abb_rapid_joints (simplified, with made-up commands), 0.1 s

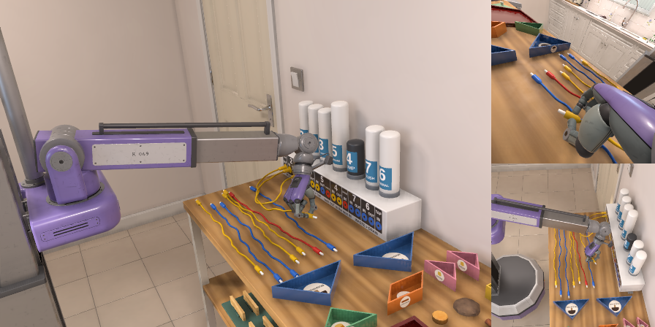R joints 11 80 232 -27 -100 156, 677 -230 32, 19 -23 -96, -94 -33 -11, 0, tips 18 36 105, 19 57 103, 7 33 70, -8 28 65, -17 31 56. Torso joints 707. Base. Camera -2 -1341 767, 37 85 -38, 89 -44 -11
MoveAbsJ [11.1,79.9,231.9,-27.2,-100.5,155.8], v10, fine, tool0;
g_MoveTo 0.0;
Set_thumb [18.0,35.9,104.9];
Set_index [19.3,57.2,103.1];
Set_middle [7.0,32.6,69.8];
Set_ring [-8.0,28.4,64.9];
Set_little [-16.9,31.0,56.4];
Set_torso [706.8];
Set_base [0.0,0.0,0.0];

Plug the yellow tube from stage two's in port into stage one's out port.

MoveAbsJ [8.0,81.8,205.8,-28.4,-98.2,149.7], v1500, fine, tool0;
Set_thumb [20.1,53.8,91.9];
Set_index [22.1,43.1,94.0];
Set_middle [7.0,32.4,69.8];
Set_ring [-8.1,28.4,63.5];
Set_little [-16.5,31.0,57.3];
Set_base [0.1,0.0,0.0];
